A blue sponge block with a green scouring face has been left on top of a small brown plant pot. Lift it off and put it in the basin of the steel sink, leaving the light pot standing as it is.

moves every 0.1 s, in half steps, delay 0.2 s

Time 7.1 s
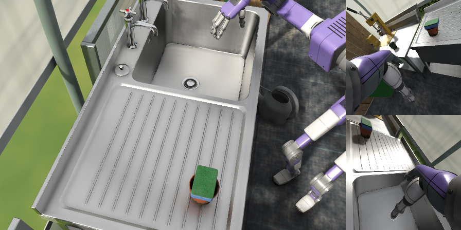C555 R559699489500600500414500450096t515488623i521606624m504606625r487607622e614704540 L638693325500600500586500551096t515512623i521394624m504394625r487393622e729670322

hold
R493508492494500500500
R483520478485498500500
R470534463477496501500
R460546452470496503500
R459548448465496502500
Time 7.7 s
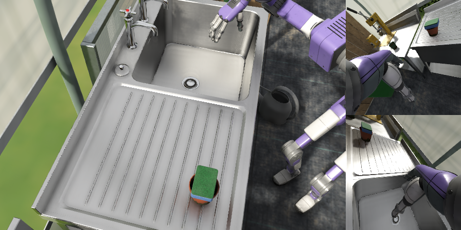C555 R556702486499600493414496449096t515488623i521606624m504606625r487607622e614706540 L638693325500600500586500551096t515512623i521394624m504394625r487393622e729670322

R460548445463496503500
R463544447463496503500
R465540448463496503500
R467538447461496504500
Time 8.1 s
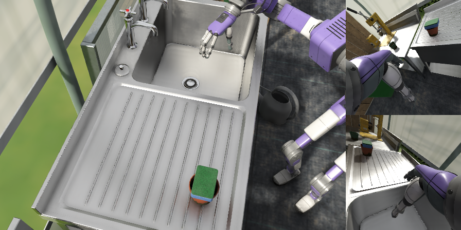C555 R547712473499595468416482449096t515488623i521606624m504606625r487607622e616712540 L638693325500600500586500551096t515512623i521394624m504394625r487393622e729670322

R468534449461494504500
R469530449463494501500
R472526450462494499500
R473518448464494499500e482494491
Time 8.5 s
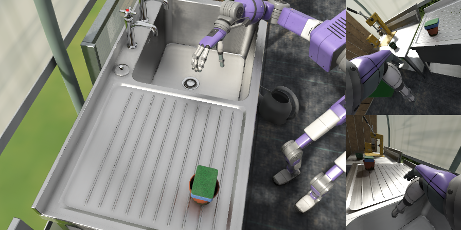C555 R540719461499582443419466453096t515488623i521606624m504606625r487607622e616717539 L638693325500600500586500551096t515512623i521394624m504394625r487393622e729670322

R473512448465494496500
R475506447470496491500
R478498450479498486500
R482490449488498483500e461508468
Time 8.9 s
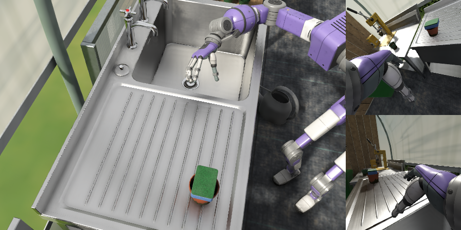C555 R534723448505564424420457459096t515488623i521606624m504606625r487607622e612716537 L638693325500600500586500551096t515512623i521394624m504394625r487393622e729670322

R485484444496500480500
R484484436504502478500
R484482429509506476500
R486480423516510476500
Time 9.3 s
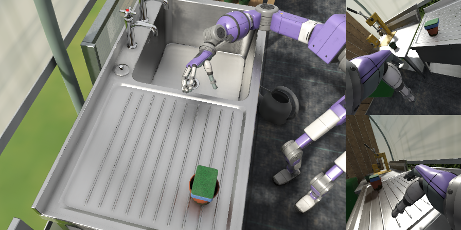C555 R531720436514558420414466461096t515488623i521606624m504606625r487607622e604716530 L638693325500600500586500551096t515512623i521394624m504394625r487393622e729670322

R488478416521512479500
R490478407523516480500
R493480402524522482500
R495478397525524486500
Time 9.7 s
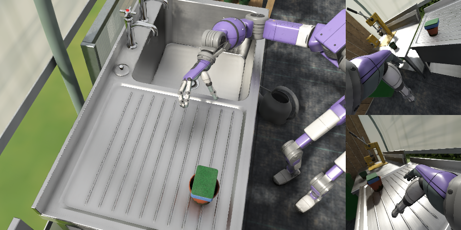C555 R528716419520565426408487464096t515488623i521606624m504606625r487607622e591717516 L638693325500600500586500551096t515512623i521394624m504394625r487393622e729670322

R497480396525526492500
R501480395524526495500
R504480392522528497500
R506482391521530500500
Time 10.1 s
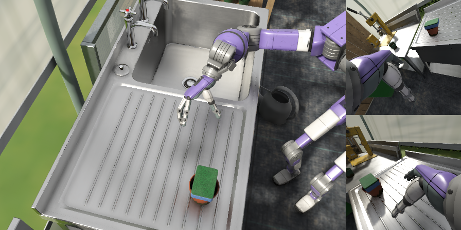C555 R527713396514576437402502480096t515488623i521606624m504606625r487607622e579712493 L638693325500600500586500551096t515512623i521394624m504394625r487393622e729670322

R508482391520530504500e500446372
R510482390521530506500
R513482393519530507500
R514484404517526507500
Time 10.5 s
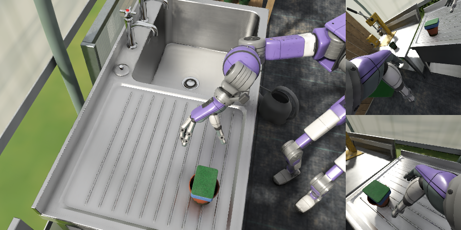C555 R528709373501585448400503503096t515488623i521606624m504606625r487607622e576702465 L638693325500600500586500551096t515512623i521394624m504394625r487393622e729670322

R512488423513522508500
R509494449508516506500
R505498469506508505500
R501500483503504503500
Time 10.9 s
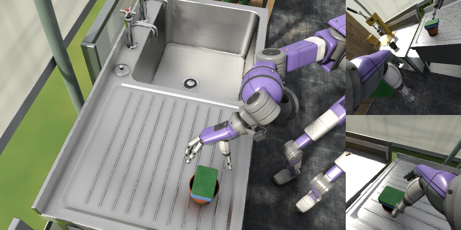C555 R530705354488591459402496522096t515488623i521606624m504606625r487607622e585691437 L638693325500600500586500551096t515512623i521394624m504394625r487393622e729670322

hold
hold
hold
hold
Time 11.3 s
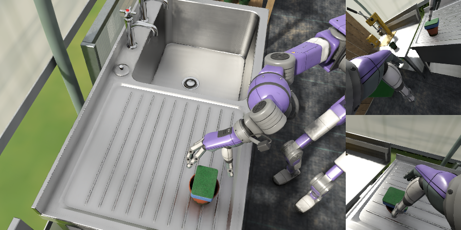C555 R530705351485591462403494525096t515488623i521606624m504606625r487607622e590688429 L638693325500600500586500551096t515512623i521394624m504394625r487393622e729670322

R498526492
R493552485
R490562482499502498500
R489560485
R494544487
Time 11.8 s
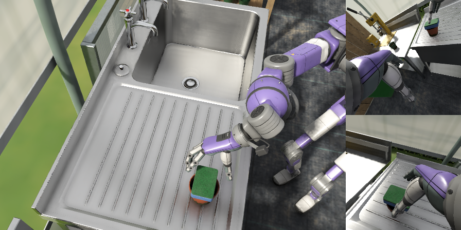C555 R529710350485591462403494525096t515488623i521606624m504606625r487607622e590691429 L638693325500600500586500551096t515512623i521394624m504394625r487393622e729670322

R496528493
R499514496
hold
hold
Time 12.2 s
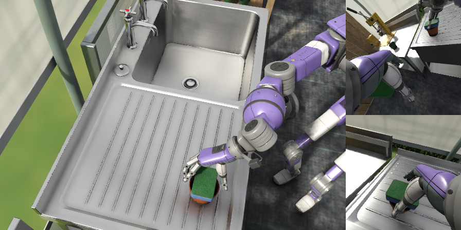C555 R528720347485591462403495526096t515488623i521606624m504606625r487607622e592695426 L638693325500600500586500551096t515512623i521394624m504394625r487393622e729670322

hold
Rt500505501i500495501m500494500r500494500
Rt500511501i500489501m500489500r500489500
Rt500511501i500488501m500488500r500488500
Rt500513500i500488500m500488500r500488500
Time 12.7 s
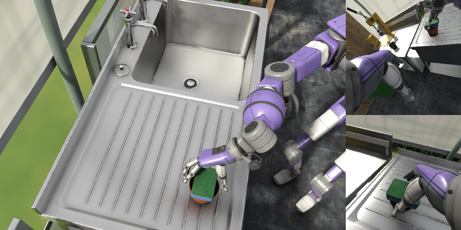C555 R528721347485591462403495526096t515489623i521604625m504605625r488605622e592696426 L638693325500600500586500551096t515512623i521394624m504394625r487393622e729670322

Rt500512500i500489500m500488500r500488500
Rt500504500i500501500m500497500r500494500
Rt500506500i500498500m500498500r500494500
Rt500502500i500498500m500498500r500498500
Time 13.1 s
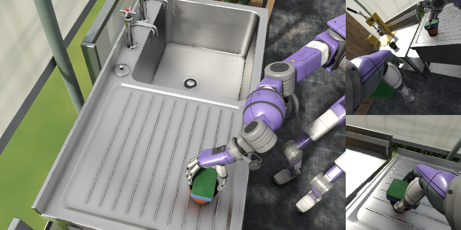C555 R528721347485591462403495526068t515505624i521588626m504589625r488589622e592696426 L638693325500600500586500551096t515512623i521394624m504394625r487393622e729670322

Rt500504500i500497500m500495500r500497500
Rt500503500i500496500m500495500
Rt500501500i500501500m500499500r500497500
Rt500505500i500498500m500499500r500496500
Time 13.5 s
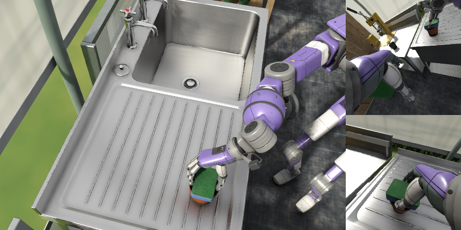C555 R528721347485591462403495526062t515509624i521586626m504586625r488585622e592696426 L638693325500600500586500551096t515512623i521394624m504394625r487393622e729670322

Rt500510500i500496500m500498500
Rt500513499i500494499m500496499
R500494500t500512499i500494499m500496499r500497500
R500482500i500494500m500495500r500495500e502480499
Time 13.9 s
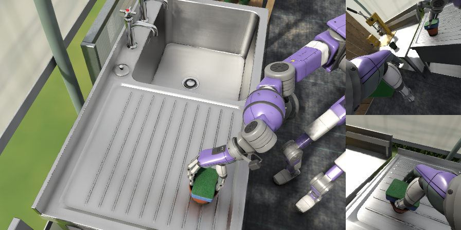C555 R528721347485591462403495526057t516511625i521584626m504584625r487582622e592696426 L638693325500600500586500551096t515512623i521394624m504394625r487393622e729670322

R501468504t499506499i500496500r500494500e500468500
R499456509t499504500e501470504
R500458515t499503500i500498500r500495500e494476508
R502462520t499503500
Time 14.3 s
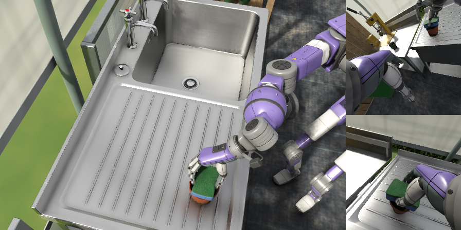C555 R528717347485591462403495526048t516517624i521580625m504581625r487579622e592692426 L638693325500600500586500551096t515512623i521394624m504394625r487393622e729670322

R502472518t499503500i500499500
hold
R499498503502500499500t500503500
hold
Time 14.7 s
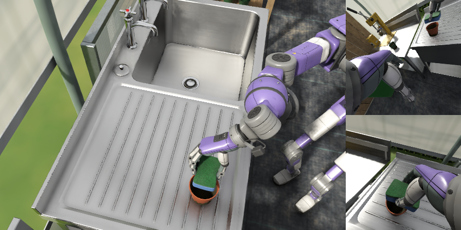C555 R528709351485591461403495526050t516514625i521580625m504580626r487576622e590688429 L638693325500600500586500551096t515512623i521394624m504394625r487393622e729670322

Rt500503500i500499500
R499502511
R497502532
R494504563
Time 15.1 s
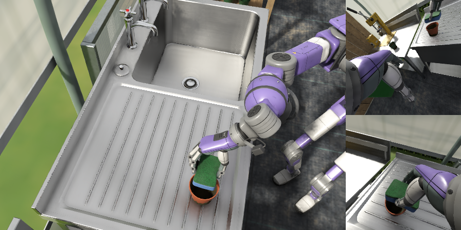C555 R528709351485591462403495526052t516513625i521580625m504580626r487576622e590688429 L638693325500600500586500551096t515512623i521394624m504394625r487393622e729670322

R495504592500502500500i500499500
R497504606502502499500e455518606
R496504610e465514609
R496506610502502499500e475514608
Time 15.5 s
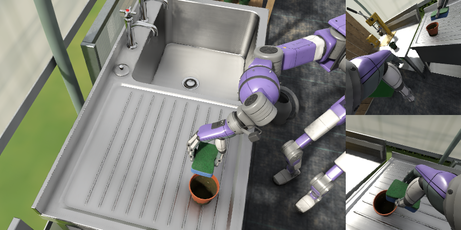C555 R527710364484591462404494526052t516512625i521580625m504580626r487576622e582692443 L638693325500600500586500551096t515512623i521394624m504394625r487393622e729670322

R497504612e484516603
R499504611e492516603
R499502611e500508607
R500504609
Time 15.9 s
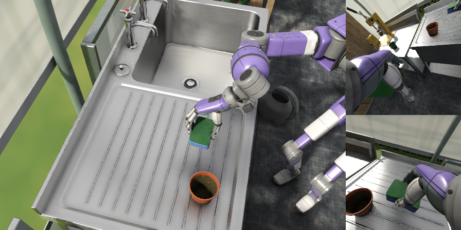C555 R527710388483592463404494528052t516512625i521580625m504580626r487576622e576696467 L638693325500600500586500550096t515512623i521394624m504394625r487393622e729670322

R501502611502502499500
R502502608
R502506608
R504508608
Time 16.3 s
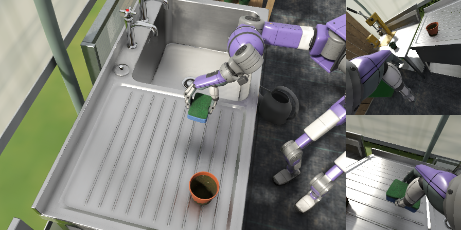C555 R527711412483592464404493528052t516512625i521580625m504580626r487576622e578698490 L638693325500600500586500550096t515512623i521394624m504394625r487393622e729670322

R505508610500502500500e546500595
R505510610e554498592
R505516605500502500500e561496590
R505524603
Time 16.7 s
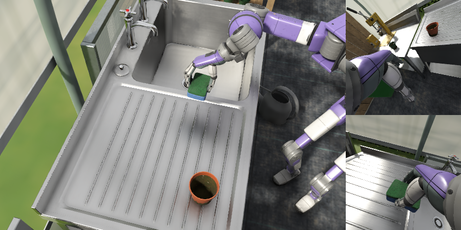C555 R528713437482592464405493529052t516512625i521580625m504580626r487576622e586700512 L638693325500600500586500551096t515512623i521394624m504394625r487393622e729670322

R502530606500504500500
R500542601498504501500
R498554595498504501500
R492566582500506500500
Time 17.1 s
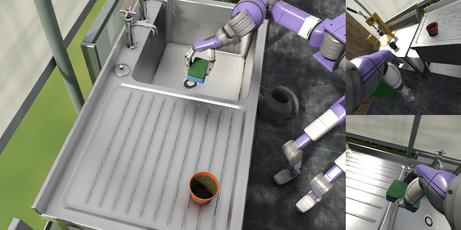C555 R529718460481591464405493531052t516512625i521580625m504580626r487576622e601699530 L638693325500600500586500551096t515512623i521394624m504394625r487393622e729670322

R487578573500508500500
R483590560500508500500
R481594546500506500500
R478600536500506500500
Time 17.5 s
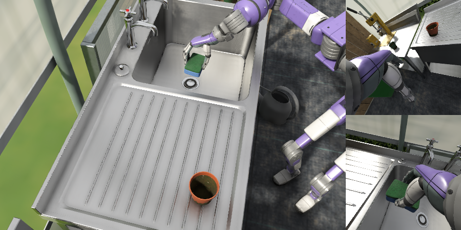C555 R527732479480591464407493535052t516512625i521580625m504580626r487576622e614697540 L638693325500600500586500551096t515512623i521394624m504394625r487393622e729670322

R477600526500508500500
R477604520500508500500
R476606516500506500500
R476608512499506498500
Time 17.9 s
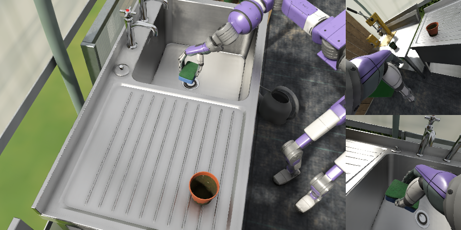C555 R522754487478591465408493539052t516512625i521580625m504580626r487576622e614698540 L638693325500600500586500551096t515512623i521394624m504394625r487393622e729670322

R477606507
R478608505500504500500
R482604503500506500500e464540465
R486598502
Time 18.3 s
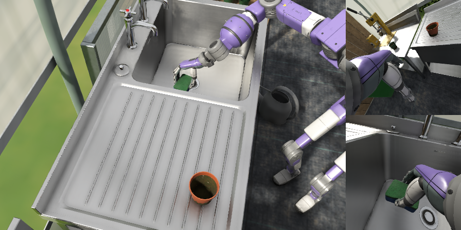C555 R517778490478591465410495543052t516512625i521580625m504580626r487576622e607705535 L638693325500600500586500551096t515512623i521394624m504394625r487393622e729670322

R487588500
R494576502502502499500
R496558499
R497540499
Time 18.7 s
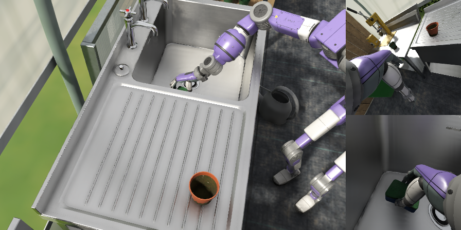C555 R514800490478591465411495545052t516512625i521580625m504580626r487576622e600714527 L638693325500600500586500551096t515512623i521394624m504394625r487393622e729670322

R500524500
R501512502
R500504500
hold
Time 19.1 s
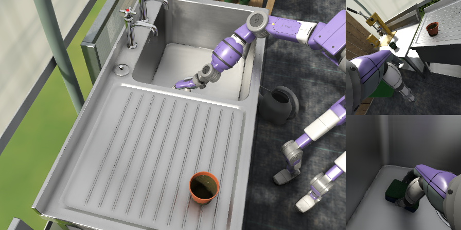C555 R513809490478591466411495545052t516512625i521580625m504580626r487576622e598720523 L638693325500600500586500551096t515512623i521394624m504394625r487393622e729670322

hold
Rt499501500i500502500m500501500r500501500
R500498500t499491501i500511502m500511501r500513501
R500496500t499480499i500521500m500522500r501522501
R500494500t500479498i500521498m500523499r501524500
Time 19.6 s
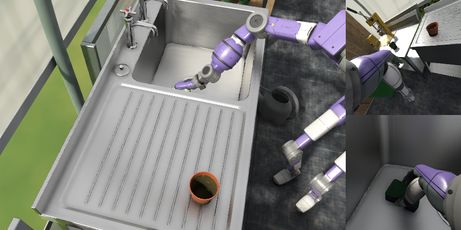C555 R513810490477591466411495545053t516512625i521581625m504580626r487576622e598721523 L638693325500600500586500551096t515512623i521394624m504394625r487393622e729670322

R500492500t500485497i500513497r500518498
R500486500
R500470500
R500452500
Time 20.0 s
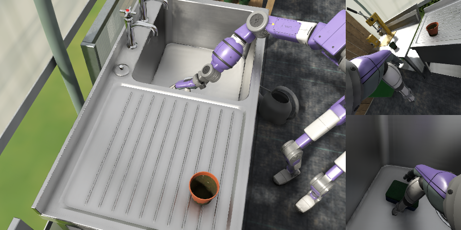C555 R513809490477591466411495545096t515490624i521604625m504604625r488603623e598720523 L638693325500600500586500551096t515512623i521394624m504394625r487393622e729670322

R502426499
R504406499
R506396498
R508394498
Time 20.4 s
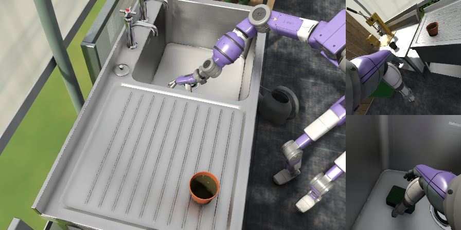C555 R513798490477591466411495545096t515488623i521605624m504606625r487607622e600714528 L638693325500600500586500551096t515512623i521394624m504394625r487393622e729670322

R508394498
R510396497
R513398496
R513402496
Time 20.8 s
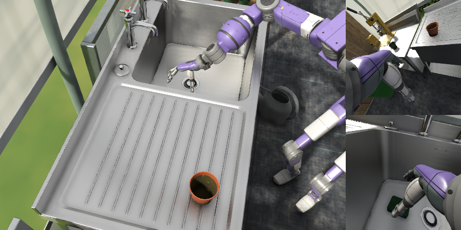C555 R515775490477591466411494546096t515488623i521605624m504606625r487607622e606705534 L638693325500600500586500551096t515512623i521394624m504394625r487393622e729670322

R510416497
R506438498
R502468499
hold
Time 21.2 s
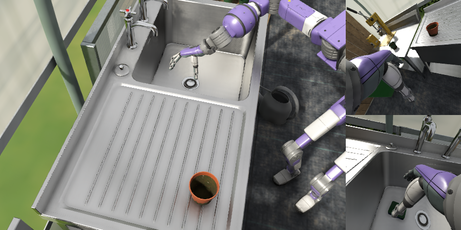C555 R518754489477591466411495546096t515488623i521605624m504606625r487607622e611700538 L638693325500600500586500551096t515512623i521394624m504394625r487393622e729670322

hold
hold
hold
hold
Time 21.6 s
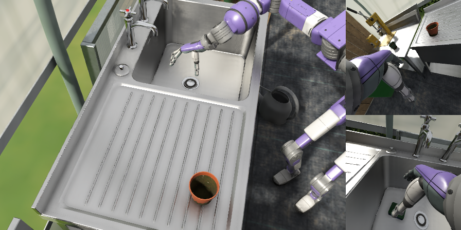C555 R518750489477591466411495546096t515488623i521605624m504606625r487607622e612699539 L638693325500600500586500551096t515512623i521394624m504394625r487393622e729670322

hold
hold
hold
hold
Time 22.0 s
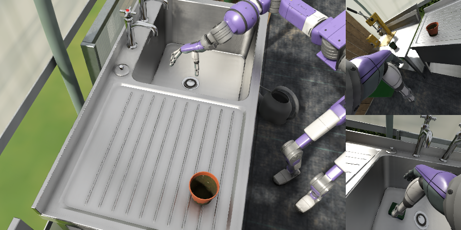C555 R518750489477591466411495545096t515488623i521605624m504606625r487607622e612699539 L638693325500600500586500551096t515512623i521394624m504394625r487393622e729670322

hold
hold
hold
hold
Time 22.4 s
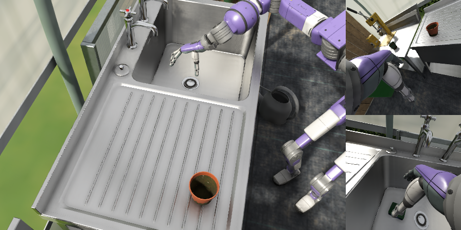C555 R518750489477591466411495545096t515488623i521605624m504606625r487607622e612699539 L638693325500600500586500551096t515512623i521394624m504394625r487393622e729670322

done
